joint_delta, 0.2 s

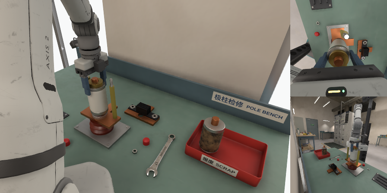R joints -77 30 103 0 47 -52, 177 515 212, 0 -1 -100, 78 62 -1, 70. Torso joints 526. Base. Camera 162 -135 594, 25 79 -56, 95 -30 0

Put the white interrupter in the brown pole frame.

R500505504500491500490
